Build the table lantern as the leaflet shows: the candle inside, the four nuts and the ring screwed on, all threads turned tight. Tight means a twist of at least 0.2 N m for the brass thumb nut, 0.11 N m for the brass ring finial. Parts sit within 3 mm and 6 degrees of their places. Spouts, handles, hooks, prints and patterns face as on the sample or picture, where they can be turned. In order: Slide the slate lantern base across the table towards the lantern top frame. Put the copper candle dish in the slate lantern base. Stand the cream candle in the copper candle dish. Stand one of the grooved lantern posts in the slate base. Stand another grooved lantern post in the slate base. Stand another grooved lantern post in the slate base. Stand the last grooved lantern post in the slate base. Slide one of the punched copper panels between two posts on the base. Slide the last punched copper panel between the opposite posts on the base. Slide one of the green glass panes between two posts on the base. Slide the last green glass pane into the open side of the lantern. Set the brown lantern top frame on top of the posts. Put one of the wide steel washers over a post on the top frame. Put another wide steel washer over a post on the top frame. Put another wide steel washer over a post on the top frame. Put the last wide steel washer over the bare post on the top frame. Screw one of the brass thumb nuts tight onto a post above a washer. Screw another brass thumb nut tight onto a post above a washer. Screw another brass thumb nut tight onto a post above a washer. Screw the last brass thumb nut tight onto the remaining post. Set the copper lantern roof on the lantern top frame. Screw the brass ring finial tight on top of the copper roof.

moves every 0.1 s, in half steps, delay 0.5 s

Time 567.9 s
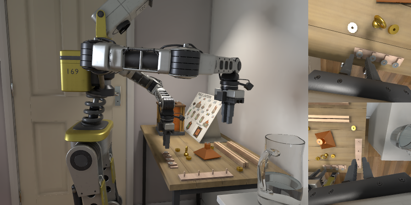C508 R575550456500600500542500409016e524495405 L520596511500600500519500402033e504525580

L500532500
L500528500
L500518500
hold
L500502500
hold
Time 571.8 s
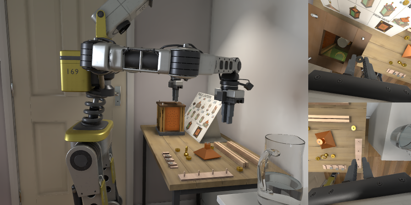C508 R575550456500600500542500409016e524495405 L539548598500600500534500406021e468494614

L516494557
L509496535502498499500
hold
L502498503
hold
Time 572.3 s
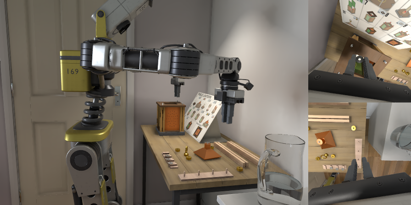C508 R575550456500600500542500409016e524495405 L545545628499600499538500408021e475493612

hold
L500512500
L500524500
L500532500
L500534500
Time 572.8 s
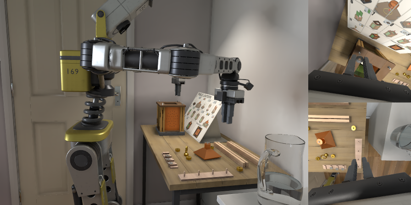C508 R575550456500600500542500409016e524495405 L546544632500600500539500408021e477493611

L500528500
L500520500
L500518500
L500518500
L500512500
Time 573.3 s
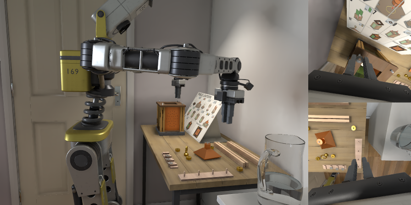C508 R575550456500600500542500409016e524495405 L546549632500600500539500408021e477494611

hold
hold
L500500500500500500512
hold
hold
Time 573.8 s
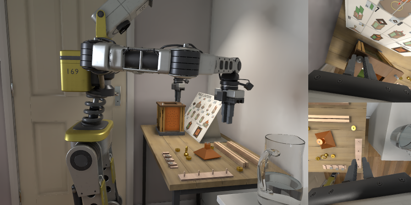C508 R575550456500600500542500409016e524495405 L546555633500600500539500408021e477496611

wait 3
L500488500
L499474498
L497466485
L494464468500502500500
L488476441
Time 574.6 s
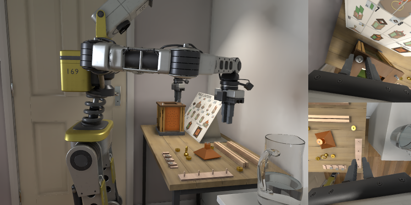C508 R575550456500600500542500409016e524495405 L546555632500600500539500408033e477496611

L484490417500504500500
L482500402500504500500
L480504396500504500500
L479506394498504501500
L480510396498504501500
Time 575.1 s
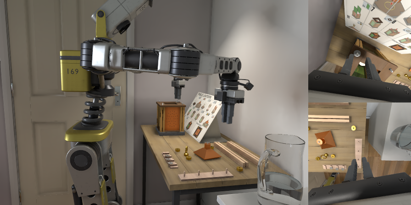C508 R575550456500600500542500409016e524495405 L545548627500600500538500408033e473494613

L482516395498504501500e508498497
L482522395498506501500
L480530401
L481542405498504501500
L482548407500506500500
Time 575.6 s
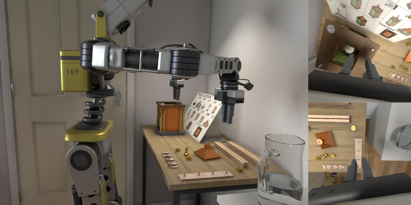C508 R575550456500600500542500409016e524495405 L540548603500600501535501406033e469494614

L482550407
L483550408500504500500
L483550408497504499500
L483550408498504501500
L483550408500506500500e556530461
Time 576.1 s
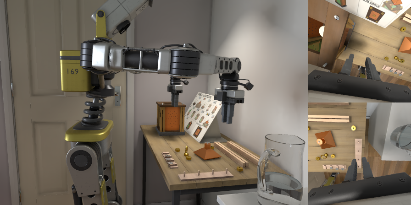C508 R575550456500600500542500409016e524495405 L535555574500600500531500405033e474496612

L483550408
L483548408500504500500
L483550408500506500500
L483550408
L480550408500504500500
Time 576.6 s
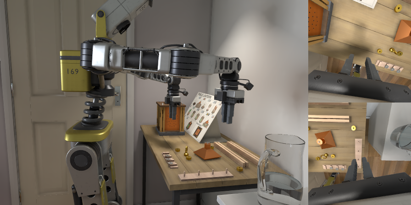C508 R575550456500600500542500409016e524495405 L530569549500600500527500404033e487505605

L481548409500504500500
L484544417497504499500
L487538429497504499500
L492528451
L495516470500502500500
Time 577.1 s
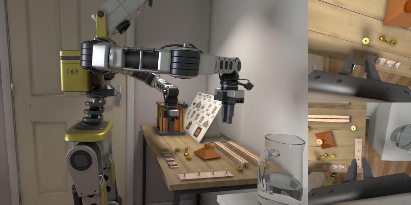C508 R575550456500600500542500409016e524495405 L525585520500600501522501402033e504519585

L497506488
L499502496
L500500500
hold
L501500502
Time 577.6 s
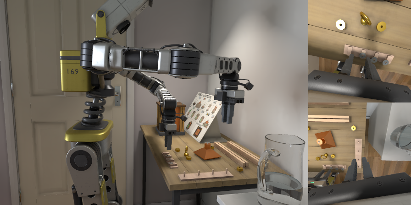C508 R575550456500600500542500409016e524495405 L522595502500600500519500402033e508527572

L502506499
L502514499
L500526500
L500532500e498506494
L500526500
L502516499
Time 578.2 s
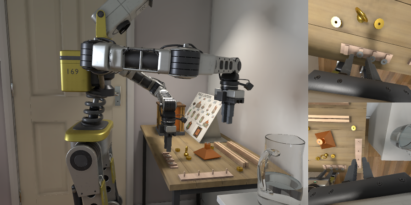C508 R575550456500600500542500409016e524495405 L521596500500600500519500402033e509528570

L499508498
hold
L500500500
hold
L500500500500500500482
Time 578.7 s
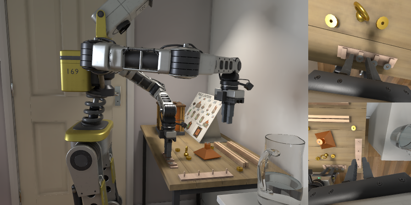C508 R575550456500600500542500409016e524495405 L522603500500600500519500402033e508530568

hold
hold
hold
hold
hold
L500490500
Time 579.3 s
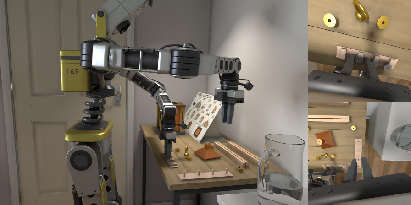C508 R575550456500600500542500409016e524495405 L522603500500600500518500402021e508530568

L501476502
L505460511
L508448526500502500500
L514448551500504500500
L521452572500506500500
L525454582500508500500
L525456586500508500500
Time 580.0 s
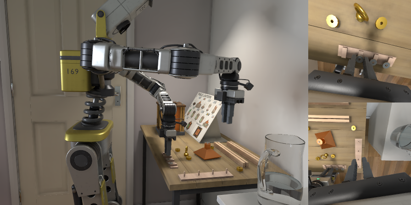C508 R575550456500600500542500409016e524495405 L522599500500600500518500402021e508529569

L526456588501508502500
L524456587501508502500
L525454586500508500500
L526454588500508500500
L526456588500508500500
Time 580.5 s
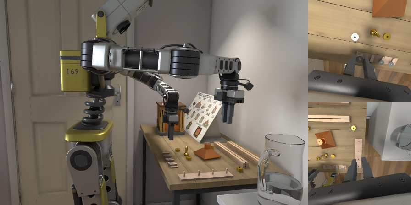C508 R575550456500600500542500409016e524495405 L527585518500600500513500401021e505519583

L525456586502508499500e459460539
L525456586502508499500
L525456586501508502500
L525456589501508502500
L526454588500508500500
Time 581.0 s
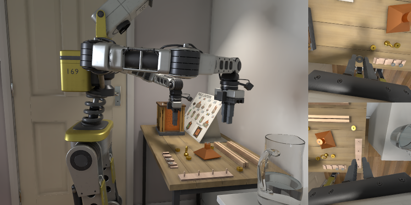C508 R575550456500600500542500409016e524495405 L534571545500600499505499400021e491506602

L526454588500508500500
L525456586500508500500
L524458587502508499500
L525458586502508499500
L524462580500506500500
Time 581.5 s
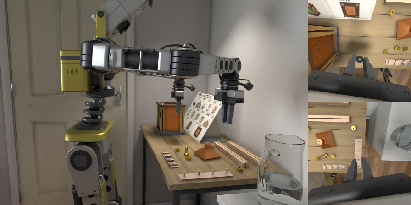C508 R575550456500600500542500409016e524495405 L541559569500600500497500400021e481498609

L519470566500506500500
L513480546
L509488528
L504496514
hold
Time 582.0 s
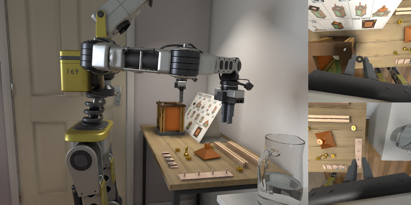C508 R575550456500600500542500409016e524495405 L547548591500600500490500400021e478495611

L500500500
hold
L500502500
L502512499
L502522499
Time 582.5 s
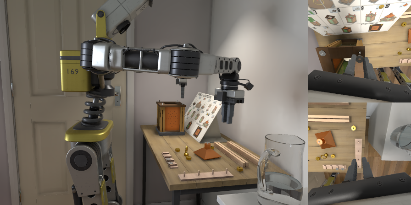C508 R575550456500600500542500409016e524495405 L550544600500600500488500401021e478493611

L502530499
L500534500
L500528500
L500522500
L500518500
L500518500
hold
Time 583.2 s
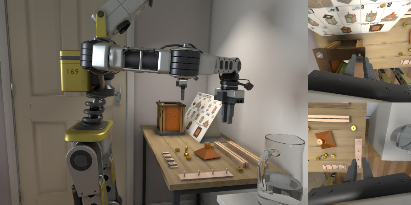C508 R575550456500600500542500409016e524495405 L550549600500600500488500401021e479495611

hold
hold
L500500500
L500500500500502500512
hold
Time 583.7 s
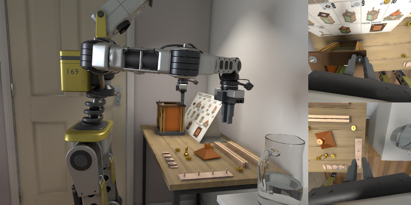C508 R575550456500600500542500409016e524495405 L550555600500600500488500401021e479496610

hold
hold
hold
hold
L500488500
L501474497e500486500
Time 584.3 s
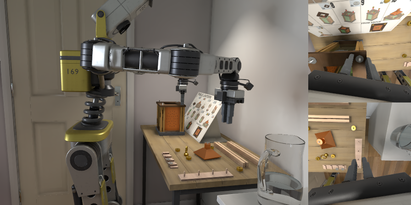C508 R575550456500600500542500409016e524495405 L550555600500600500487500401033e479496610

L496466486500498500500
L491466468500496500500
L486484442500496500500
L479508420501494502500
L475528407501492502500
L474540402500492500500
L474546405500492500500
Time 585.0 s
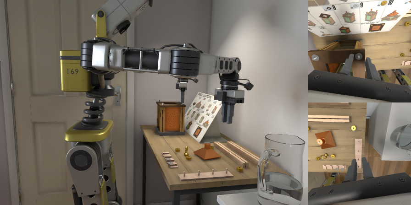C508 R575550456500600500542500409016e524495405 L550550599500600500488500401033e479494611

L474546405498492501500
L475546404498492501500
L475546404499492498500e538516478
L477546405499492498500e542520470
L477544405500492500500
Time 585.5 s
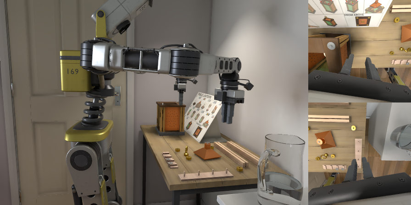C508 R575550456500600500542500409016e524495405 L544555574500600501495501400033e482497609

L475546404498492501500
L474546405498492501500
L474546405500492500500
L477546405500494500500
L477546405500492500500
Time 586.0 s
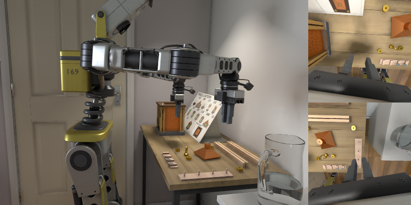C508 R575550456500600500542500409016e524495405 L538566550501600501502501400033e490502604

L474546405500492500500
L474544405499492498500e534538423
L475544407499492498500
L479542413500494500500
L480536425498494501500
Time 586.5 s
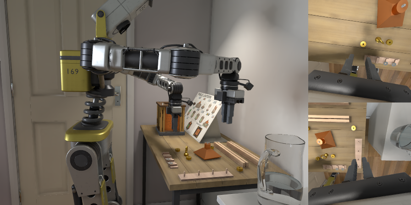C508 R575550456500600500542500409016e524495405 L531579523500600500509500400033e503513589

L487524447
L492514469500498500500
L496508486
hold
hold
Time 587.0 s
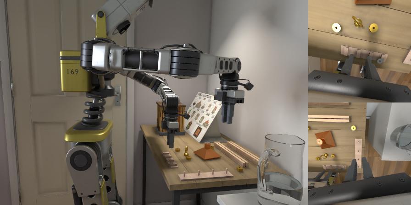C508 R575550456500600500542500409016e524495405 L524593495500600501517501401033e512526564

hold
hold
L500506500
L500514500
L499524498
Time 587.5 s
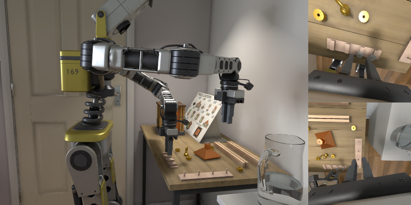C508 R575550456500600500542500409016e524495405 L522596489500600500518500402033e512528559

L499532498
L500528500
L502518499
hold
hold
hold
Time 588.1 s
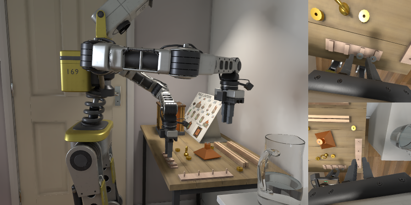C508 R575550456500600500542500409016e524495405 L522600489500600500518500402033e511530559

L498500501499500498482
hold
hold
hold
hold
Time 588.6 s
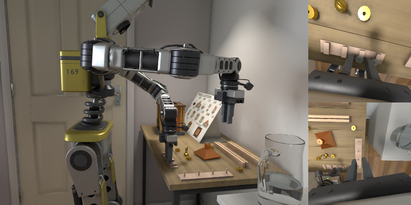C508 R575550456500600500542500409016e524495405 L522603489500600500518500402033e511531558

hold
L500490500
L501476502
L502458513500496500500
L499446527501490502500
L496448553501482502500
L497454576500476500500
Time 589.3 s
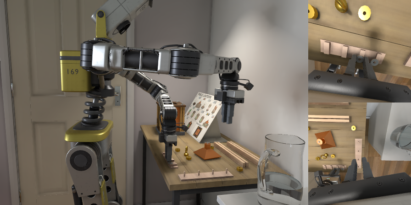C508 R575550456500600500542500409016e524495405 L522602489501600500518500402021e511531559

L496458589500472500500
L495458591501470502500e468464586
L495456591501470502500
L496456593500470500500
L495458594500470500500
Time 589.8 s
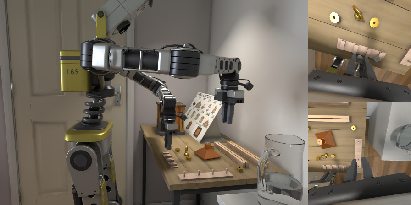C508 R575550456500600500542500409016e524495405 L521590498500600500528500404021e511527566

L494456593501470502500
L495456591501470502500
L495458591500472500500
L495458591500472500500
L495456591501470502500
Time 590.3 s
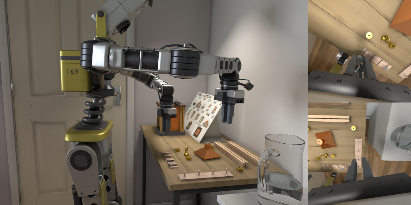C508 R575550456500600500542500409016e524495405 L520577526501600499557499418021e497515595

L496456593501470502500
L496458593502470499500
L495458591502470499500
L495456591500470500500
L496456593501470502500
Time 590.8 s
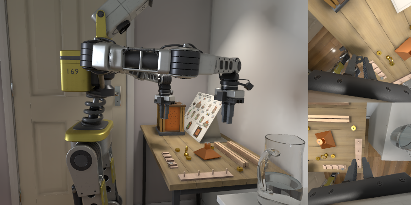C508 R575550456500600500542500409016e524495405 L518566549500600499576499435021e480505608

L495458591501470502500
L496468586500474500500
L495478584500476500500
L495484591500472500500
L495490599500470500500
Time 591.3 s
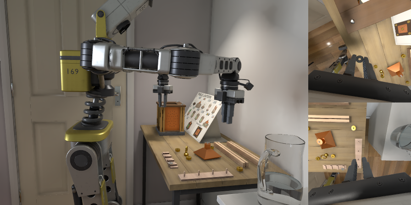C508 R575550456500600500542500409016e524495405 L517552578500600500593500463021e455492616

L495492601503470501500e477500501
L495492599503472501500
L497492590500474500500
L495494577500478500500
L497494554502484499500
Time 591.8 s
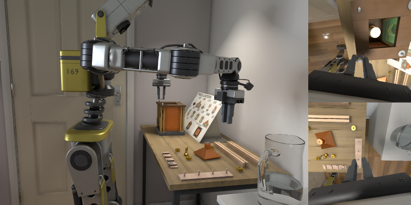C508 R575550456500600500542500409016e524495405 L515546604500600499599500489021e444487616

L497496533503490501500
L500498514
hold
hold
hold
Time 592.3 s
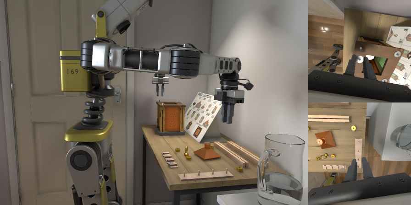C508 R575550456500600500542500409016e524495405 L514544625500600499599500510021e442487616

L500512500
L500524500
L500532500
L500534500
L500528500
L499520498
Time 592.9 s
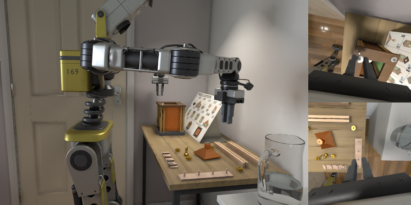C508 R575550456500600500542500409016e524495405 L514544628500600500599500513021e443487616

L499518498
L500518500
hold
hold
L500500500
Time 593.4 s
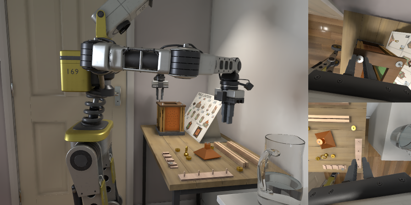C508 R575550456500600500542500409016e524495405 L514552628500600500599500513021e443487616

hold
L500500500500500500513
hold
L500500500
hold
hold
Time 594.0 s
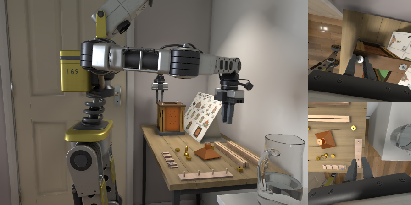C508 R575550456500600500542500409016e524495405 L514555628500600500599500513021e444487616

hold
L500488500
L501474497
L501466483500504500500
L501464466500508500500
L503476438500516500500
L505492413500524500500
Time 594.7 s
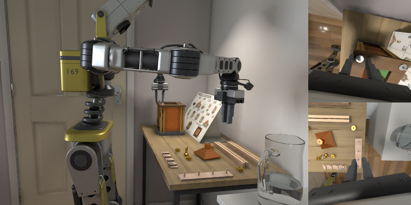C508 R575550456500600500542500409016e524495405 L514554628500600500599500513034e443487616

L507500400498528501500
L508502395498530501500
L507504393500530500500
L507508393500528500500
L506520396498528501500
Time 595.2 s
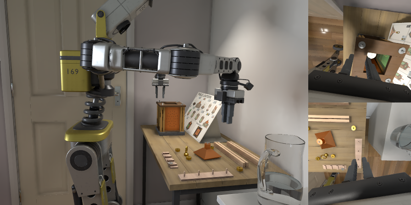C508 R575550456500600500542500409016e524495405 L514547615500600501600500501034e442487616

L505532399498530501500
L507538400497530499500
L507542400499530498500e570530490
L505544401500530500500e579532482
L508542402500528500500
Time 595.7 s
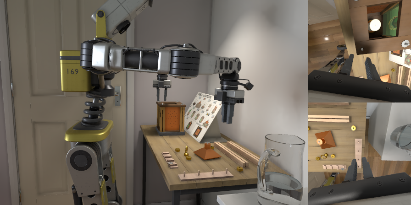C508 R575550456500600500542500409016e524495405 L517549585500600501596500473034e452490616

L506542403500528500500
L505542401500530500500
L505542401498530501500
L506544403498528501500
L508544402499528498500e574540435
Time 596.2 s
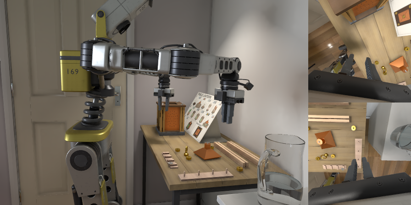C508 R575550456500600500542500409016e524495405 L518560560500600501586500449034e468497614

L508542402499530498500
L508540402500530500500
L505542401500530500500
L505542401499528498500
L506542403497528499500
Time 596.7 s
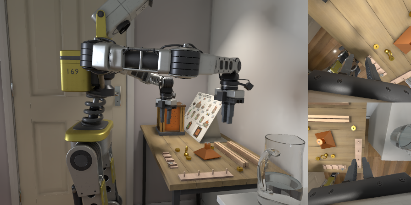C508 R575550456500600500542500409016e524495405 L520572532499600500568501427034e491511601

L506542403498530501500
L506542403500530500500
L506538410499526498500
L505532423499522498500
L503524446499516498500
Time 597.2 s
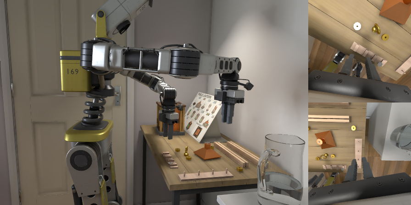C508 R575550456500600500542500409016e524495405 L522584505500600501545500411034e508522578

L503514467499510498500
L502506484
hold
hold
hold
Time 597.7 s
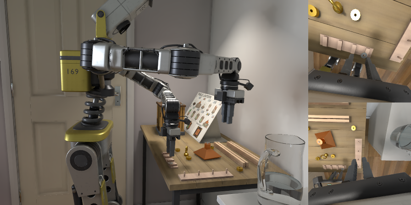C508 R575550456500600500542500409016e524495405 L523594481500600501521501402034e514528553

L500506500
L500514500
L500524500
L500532500
L498528501
L501518502
